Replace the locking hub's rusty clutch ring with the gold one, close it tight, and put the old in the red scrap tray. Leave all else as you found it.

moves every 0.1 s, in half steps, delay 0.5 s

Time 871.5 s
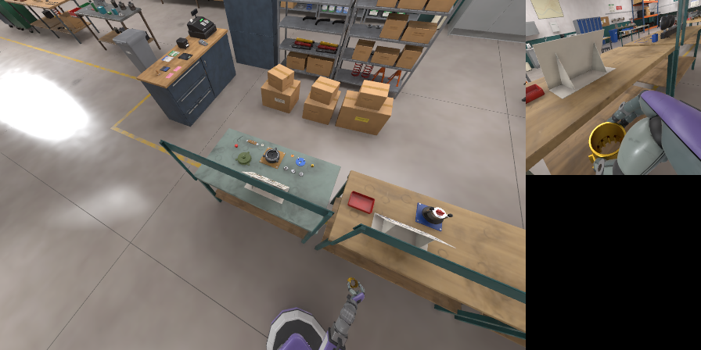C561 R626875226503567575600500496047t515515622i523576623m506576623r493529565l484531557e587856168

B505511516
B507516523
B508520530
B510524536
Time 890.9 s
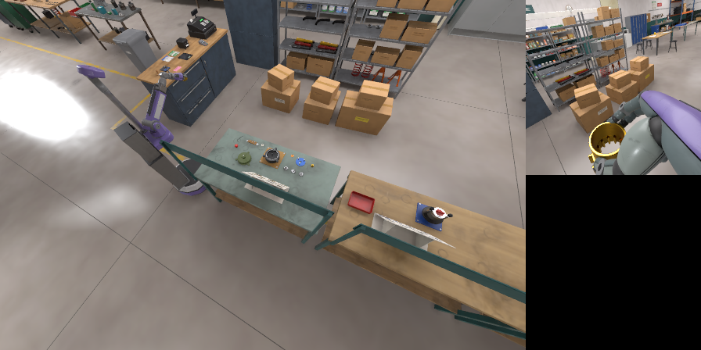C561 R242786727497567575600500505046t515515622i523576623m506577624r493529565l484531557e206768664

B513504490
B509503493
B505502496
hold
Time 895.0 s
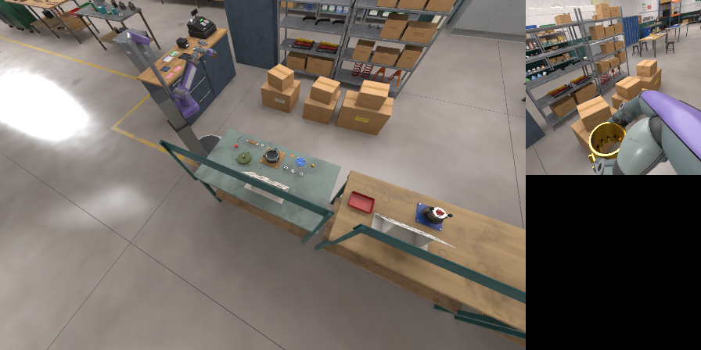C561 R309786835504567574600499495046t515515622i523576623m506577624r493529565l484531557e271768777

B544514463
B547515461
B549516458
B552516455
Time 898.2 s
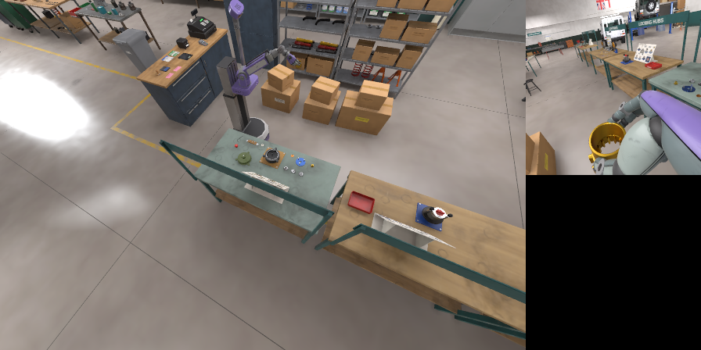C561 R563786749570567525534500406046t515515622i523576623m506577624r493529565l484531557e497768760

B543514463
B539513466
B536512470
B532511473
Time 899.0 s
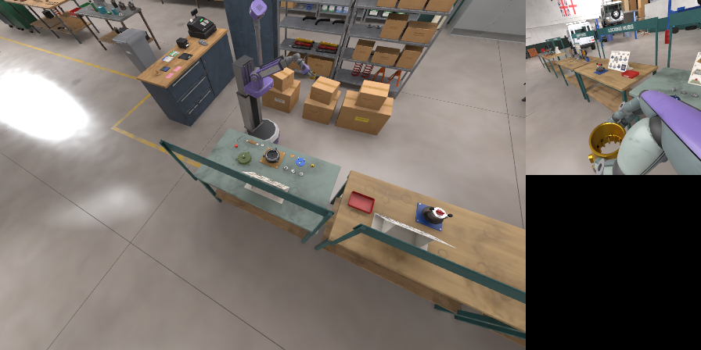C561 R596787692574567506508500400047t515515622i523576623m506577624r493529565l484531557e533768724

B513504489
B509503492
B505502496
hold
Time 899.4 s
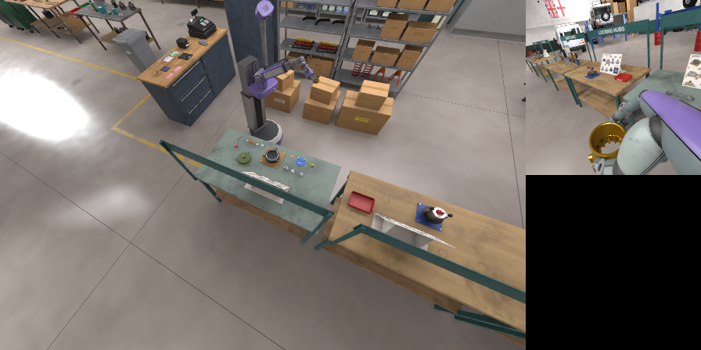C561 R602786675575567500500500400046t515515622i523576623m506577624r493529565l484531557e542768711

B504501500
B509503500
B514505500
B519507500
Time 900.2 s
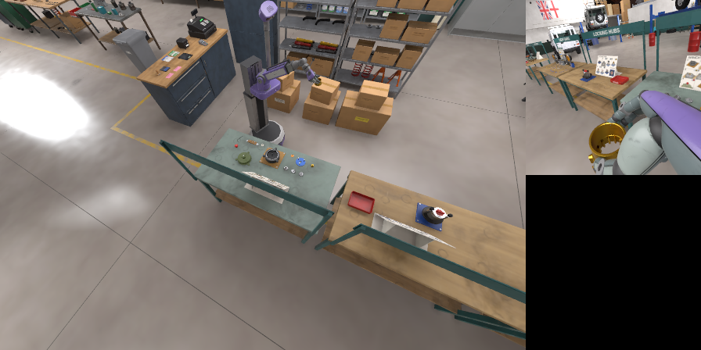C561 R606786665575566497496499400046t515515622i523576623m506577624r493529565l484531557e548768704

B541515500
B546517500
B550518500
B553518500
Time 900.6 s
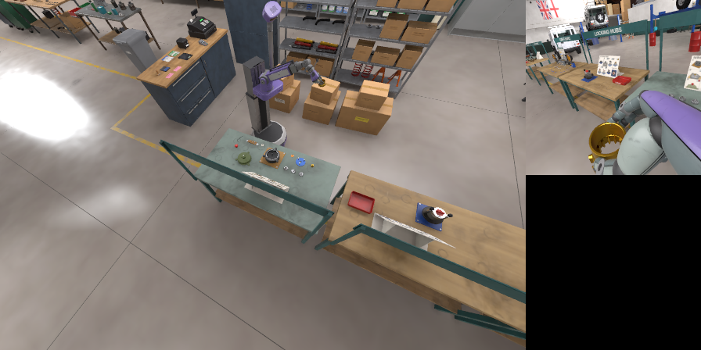C561 R616786660575567497496499400046t515515622i523576623m506577624r493529565l484531557e557768699

B557520500
B559521500
B561522500
B563522500
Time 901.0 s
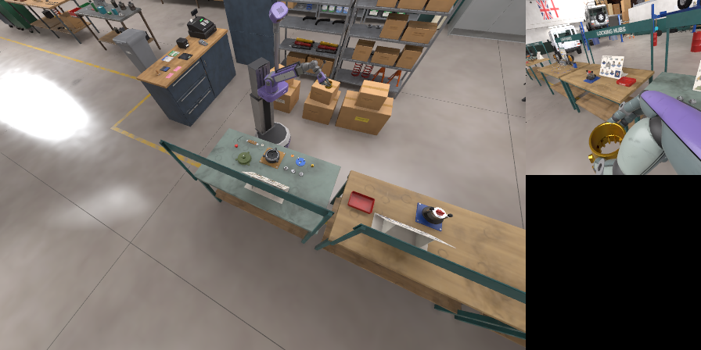C561 R632786651575567497496499400046t515515622i523576623m506577624r493529565l484531557e573768690

B566523500
B567524500
B567524499
B569524499
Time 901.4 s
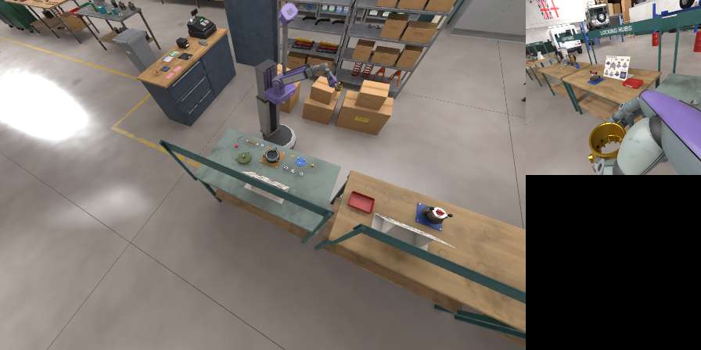C561 R651786640575567497496500400046t515515622i523576623m506577624r493529565l484531557e596768678

B570524500
B568524500
B568524500
B568524500
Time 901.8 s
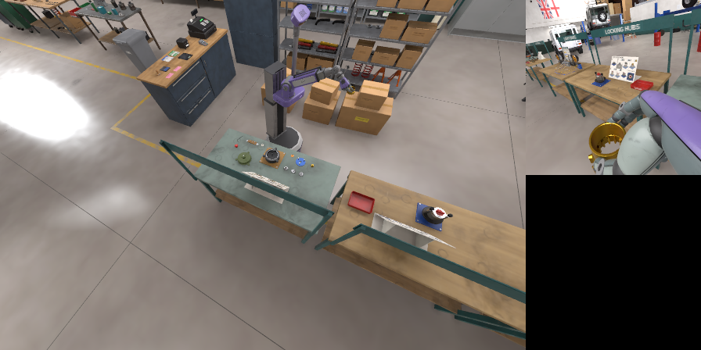C561 R681786624575567497496500400046t515515622i523576623m506577624r493529565l484531557e622768664

B566523500
B564523500
B562522500
B560521500
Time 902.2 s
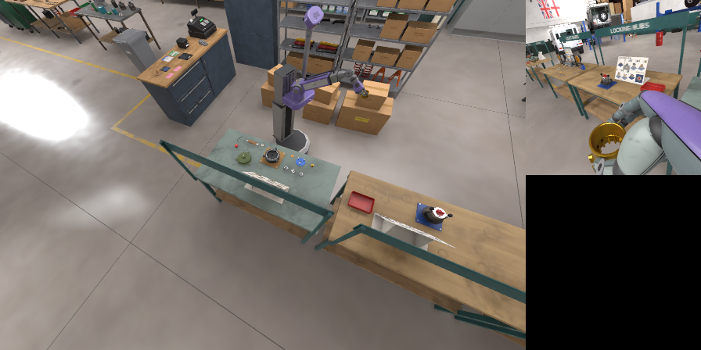C561 R708786609574567497496500400046t515515622i523576623m506577624r493529565l484531557e649768648

B557520500
B554520500
B551518500
B548517500
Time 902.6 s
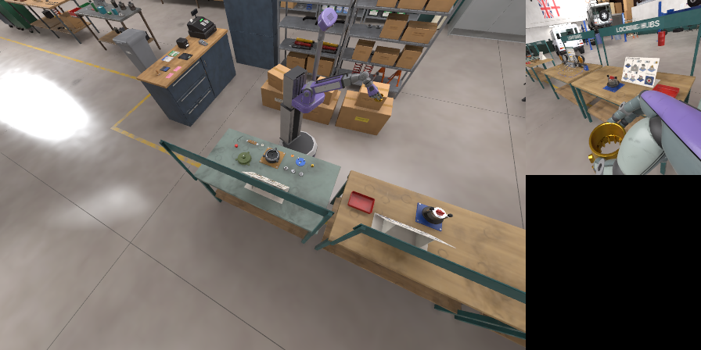C561 R735786594574567497496500400047t515515622i523576623m506577624r493529565l484531557e676768633

B544516500
B540514499
B535512499
B530511500
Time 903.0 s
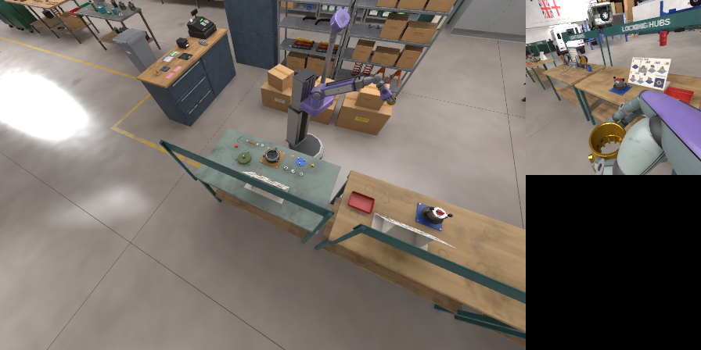C561 R755786583575567497496500400046t515515622i523576623m506577624r493529565l484531557e699768621

B526509500
B522507500
B517506500
B511504500
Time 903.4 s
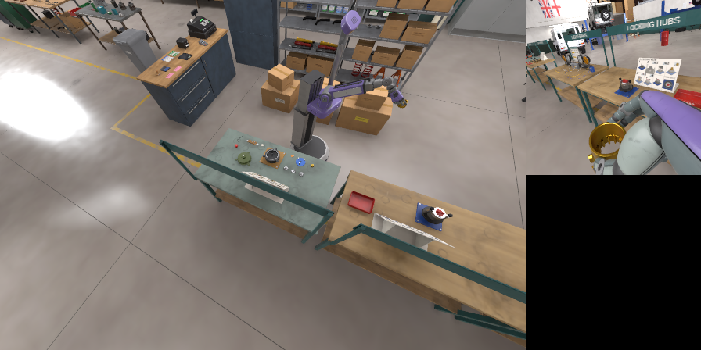C561 R774786573574567497496500400047t515515622i523576623m506577624r493529565l484531557e717768611

B506502500
B503502499
B505505494
B510510486
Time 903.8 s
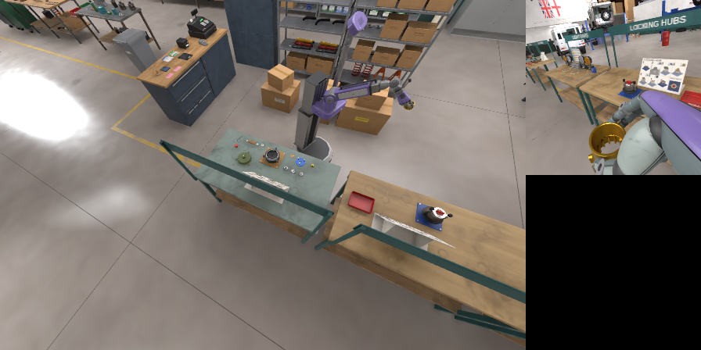C561 R786786565575567497496500400047t515515622i523576623m506577624r493529565l484531557e727768605

B516516477
B522522469
B528527462
B533532455
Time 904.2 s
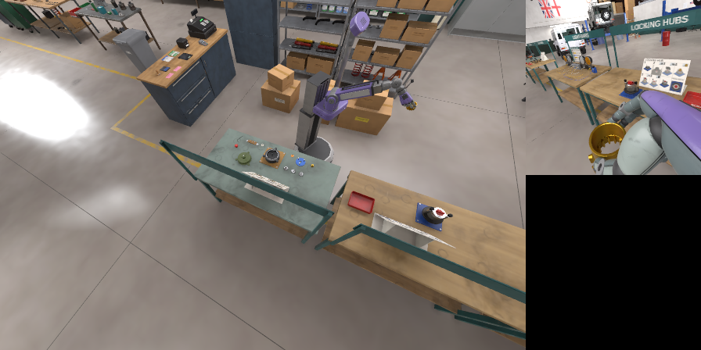C561 R789786564575567497496500400047t515515622i523576623m506577624r493529565l484531557e730768603

B538536449
B542539443
B545542439
B549545435
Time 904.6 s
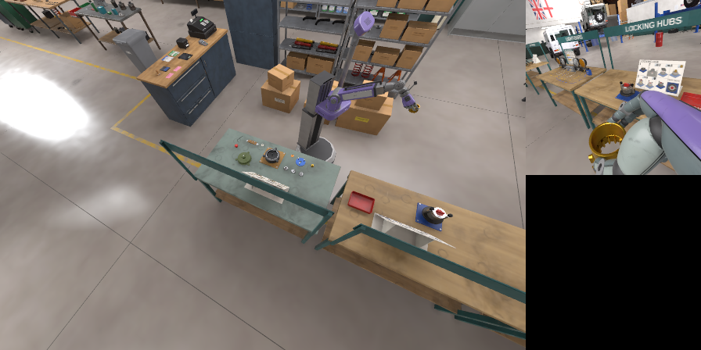C561 R792786554574566492490500401046t515515622i523576623m506577624r493529565l484531557e736768597

B552547432
B552547431
B553548429
B553548429
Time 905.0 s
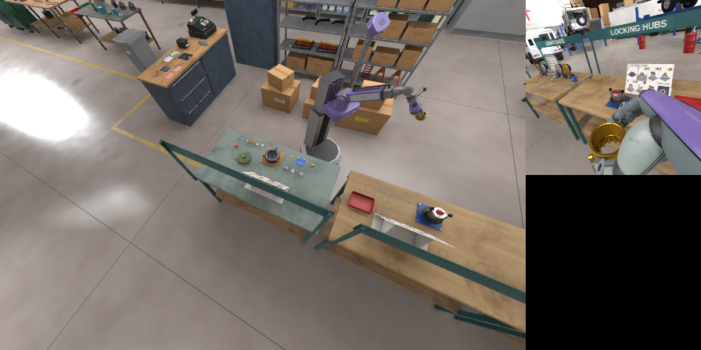C561 R797786530572567481475499403046t515515622i523576623m506577624r493529565l484531557e748768580

B552547431
B550546434
B547544437
B545542439
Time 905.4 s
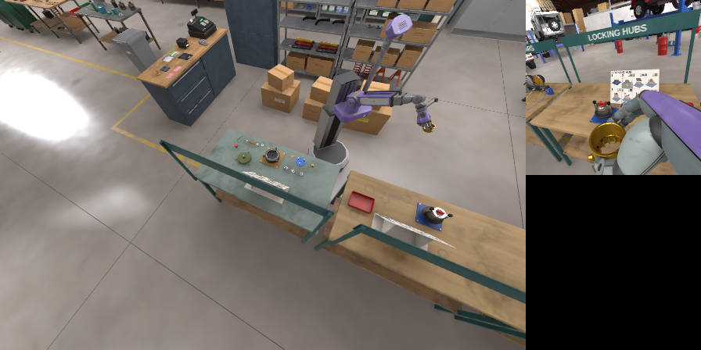C561 R799786501568567469458499409046t515515622i523576623m506577624r493529565l484531557e760768556

B541538444
B536534451
B532530458
B526525465
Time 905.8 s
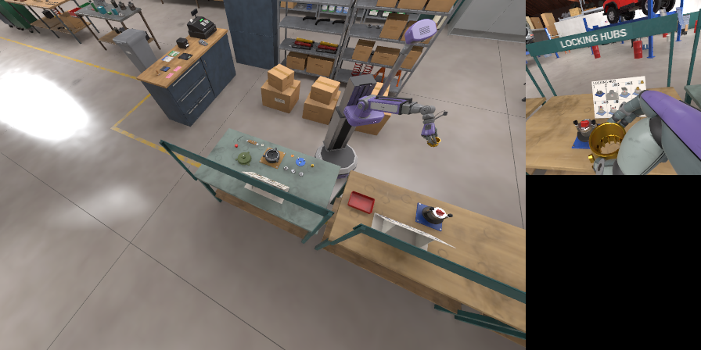C561 R792786463559567454439500421047t515515622i523576623m506577624r493529565l484531557e767768529

B521520471
B514514480
B509508488
hold
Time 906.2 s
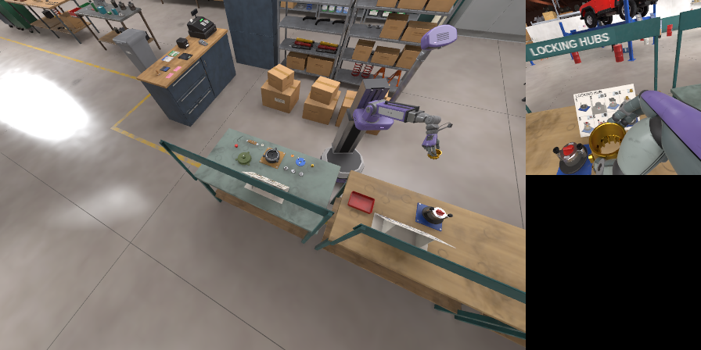C561 R782786437550567445426500433047t515515622i523576623m506577624r493529565l484531557e768768506

hold
hold
hold
hold
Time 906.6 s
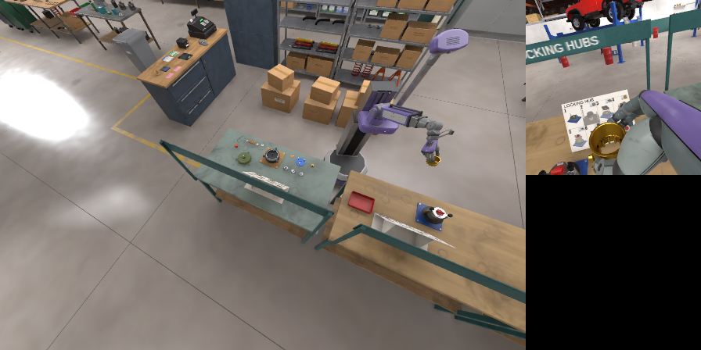C561 R775786424545567441421500439047t515515622i523576623m506577624r493529565l484531557e768768495

hold
hold
B501501500
B503506500
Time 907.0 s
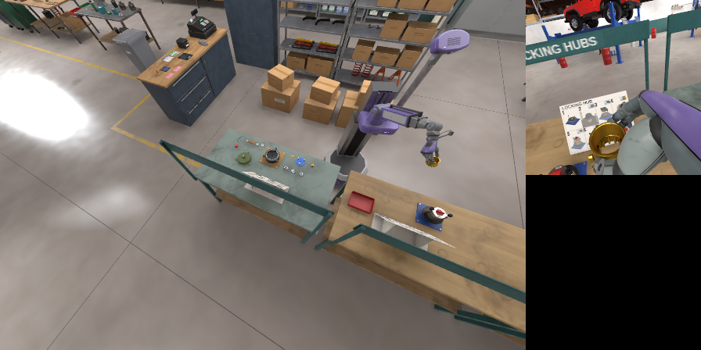C561 R774786423545567440420500440046t515515622i523576623m506577624r493529565l484531557e767768493

B507515500
B512524500
B516533500
B520541500
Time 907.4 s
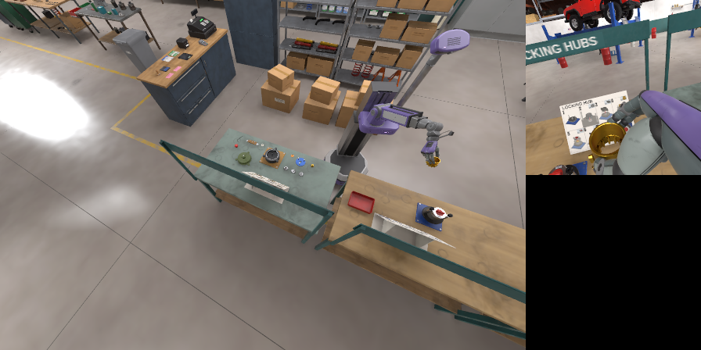C561 R774786423545567440420500440046t515515622i523576623m506577624r493529565l484531557e768768493

B523548501
B526554501
B528557500
B530560500
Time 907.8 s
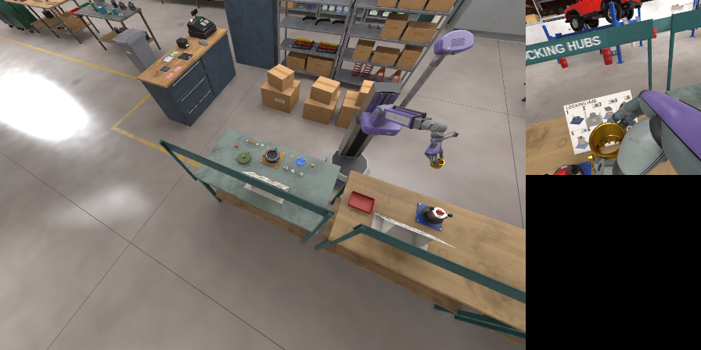C561 R781786418545566440420500440046t515515622i523576623m506577624r493529565l484531557e773768489

B530562501
B529562501
B529560500
B528556500
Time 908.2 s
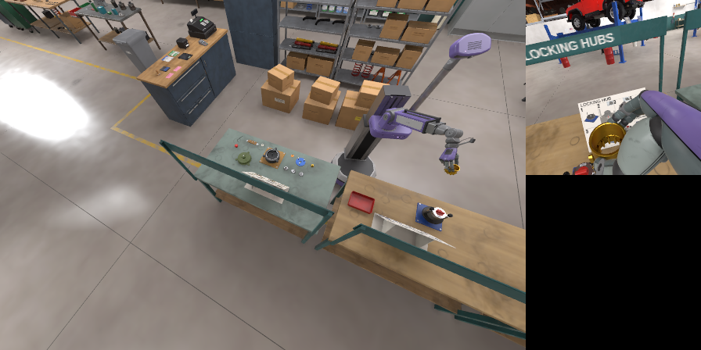C561 R801786404545567440420500440046t515515622i523576623m506577624r493529565l484531557e791768477

B525550501
B522545501
B518538500
B514530500
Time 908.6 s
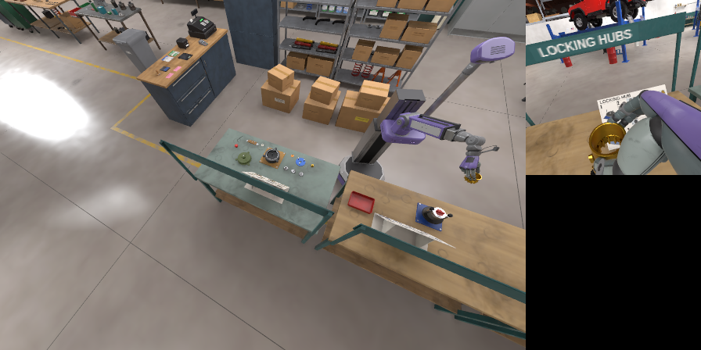C561 R825786387545567440420500440046t515515622i523576623m506577624r493529565l484531557e815768460

B510520500
B506511500
hold
hold
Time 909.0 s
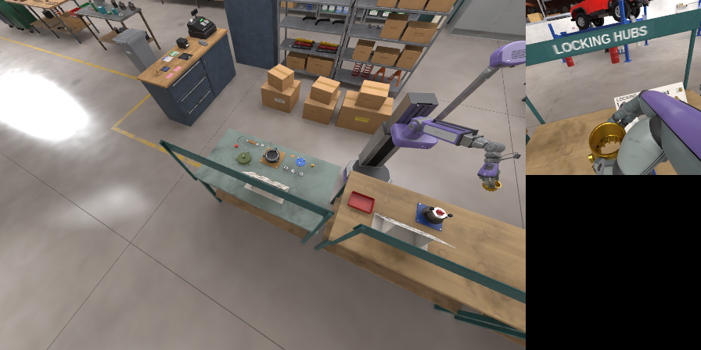C561 R845786374545567440420500440046t515515622i523576623m506577624r493529565l484531557e836768445

hold
hold
R491506500500504500500
R479520497500510500500
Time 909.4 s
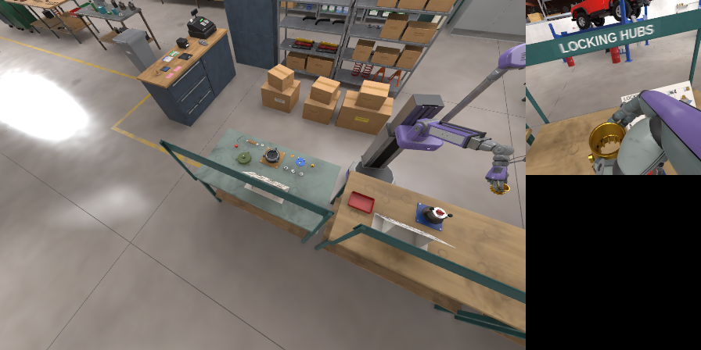C561 R851786369545567440420500440047t515515622i523576623m506577624r493529565l484531557e844768440

R462540491500516500500
R449558486500522500500
R439572483500526500500
R434578482502526501500
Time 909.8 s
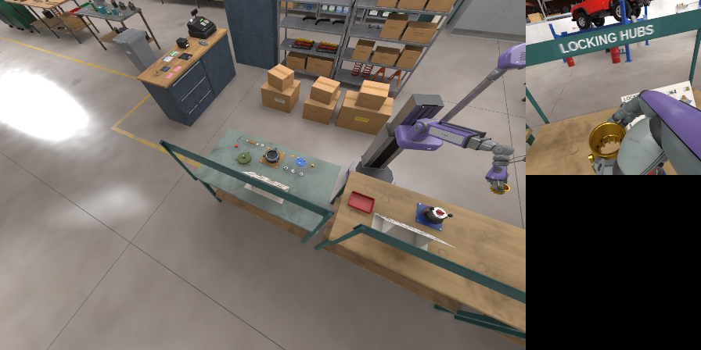C561 R851786369545567440420500440047t515515622i523576623m506577624r493529565l484531557e844768439

R432580486502526501500t502531490i498482497
R433580489503526499500
R433580493501526498500
R434580496500526500500
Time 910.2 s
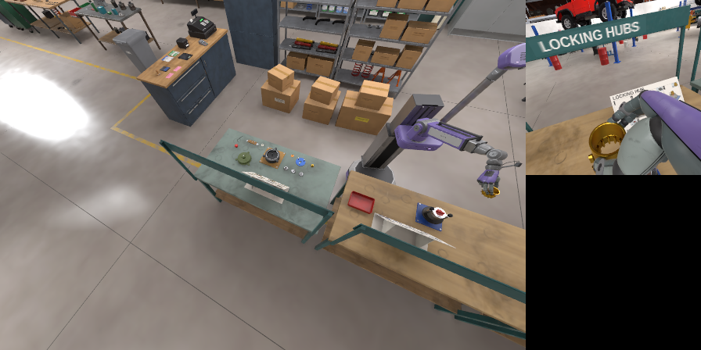C561 R843797366537567435413500451047t515515622i523576623m506577624r493529565l484531557e843775437

R433580502502526501500
R434580505502526501500
R435578510502526501500
R435578515502528501500t505531491
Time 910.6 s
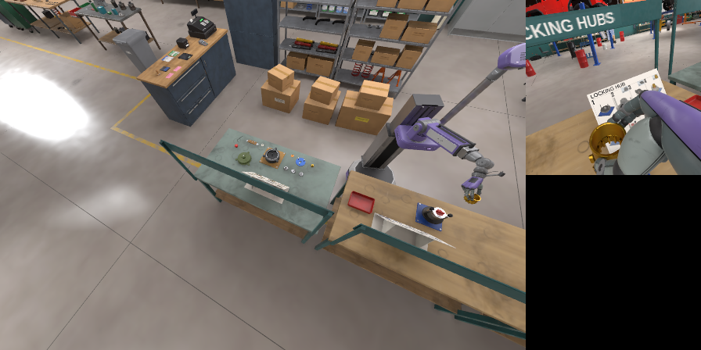C561 R829814362525567430406500467047t514515622i523576623m506577624r493529565l484531557e839788433

R435580519502528501500
R435582524503526499500
R436580529503526499500
R437580532502526501500
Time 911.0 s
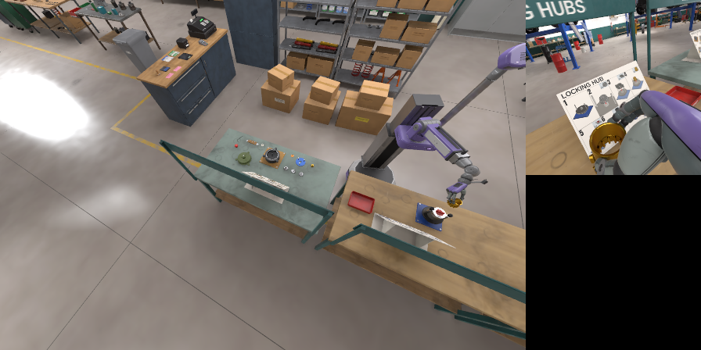C561 R815832361512567427401500485047t513515622i523576623m506577624r493529565l484531557e834803430

R439580533502526501500
R441582534503526499500
R450584530503526499500
R464590524502526501500
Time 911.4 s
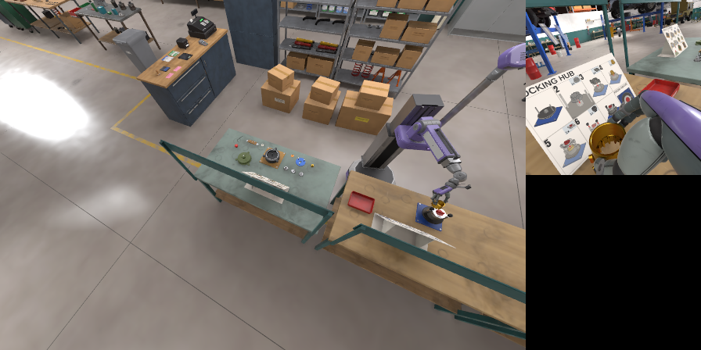C561 R801850365498568427400500503047t514515622i523576623m506577624r493529565l484531557e830816429

R481596515502526501500
R492598507503524499500
R499588502501518498500
R502572501501512498500
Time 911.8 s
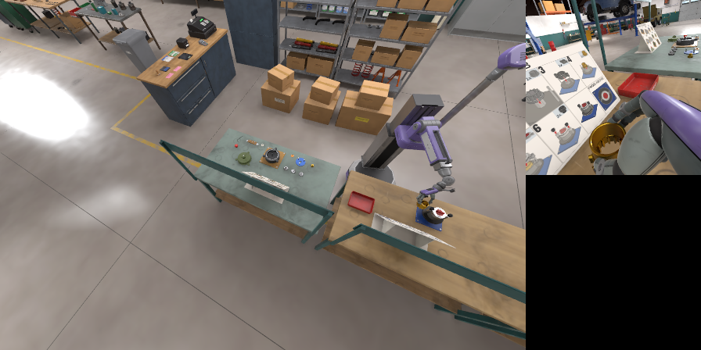C561 R788867371484569429402500521047t515515622i523576623m506577624r493529565l484531557e824830428

R501548503
R500528504t503524494i499486498m500488497
R498510504t501508499i500495500m500496499r500500499
R499502502500500500500t500499500i500501500m500501500r500500501
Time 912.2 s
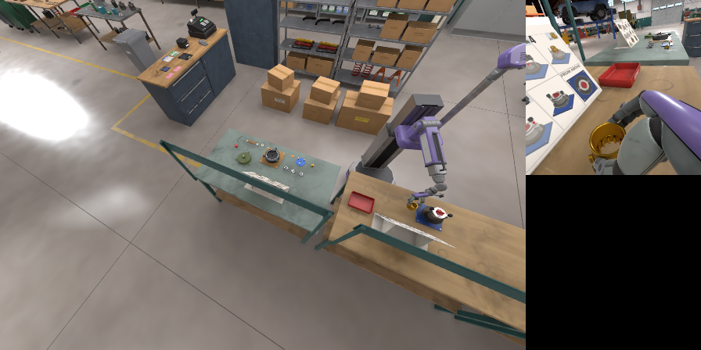C561 R784888373472569433408500538047t515515622i523576623m506577624r493529565l484531557e824847424

Rr499500500
Ri499501500m500501500r500500499
R499500502t500499500m500501500r500500499
Rt500497500i500502500m500503500
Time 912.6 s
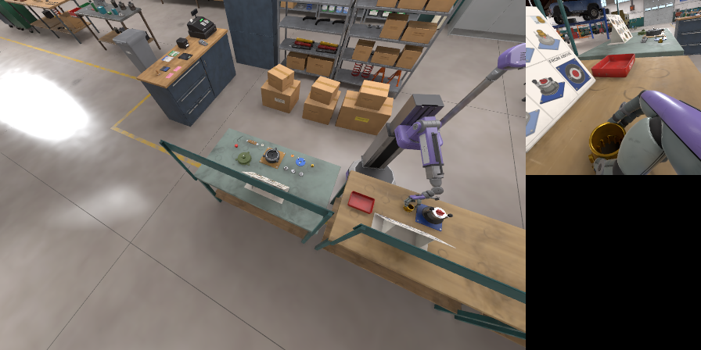C561 R784898373470569434409500541047t515514622i523576623m506577624r493529565l484531557e825857421

Rt500494500i500507500m500506500r500500503l500500502
Rt500494499i501510499m500508499r499501505l499500508
Ri501507500r499501505l499500507
Rt500499500l499502509
R499492502t500501500r500501503l500502507
R499480502r500501503
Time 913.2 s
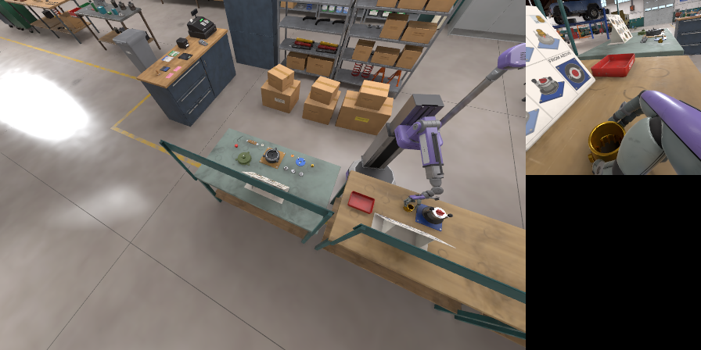C561 R784898373470569434409500541053t515512623i522579623m506580624r493529565l484531557e825858421

R499460502502500501500t500502500i500498500m500497500r499501506l500501504
R497432501504498500500t500505500i500494500m500493500r499501504
R498410499510492499500t500509500i500491500m500490500
R498398499517486498500t500511500i500490500m501495500
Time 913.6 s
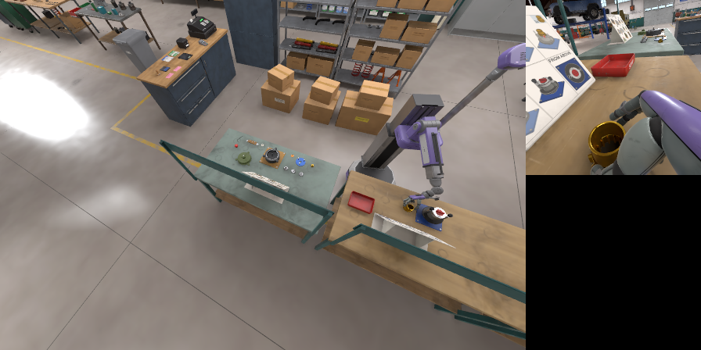C561 R784898373470569434409500541067t515506622i523588623m506587623r492530571l482530563e825858421

R502400496524480497500i500496500m501495500
R509414491527478496500i500497500m500497500
R519432485529476497500t500499500i500497500m500496500r500500499l501500500
R528450481529476497500t500494500i500499500m500499500r500499500
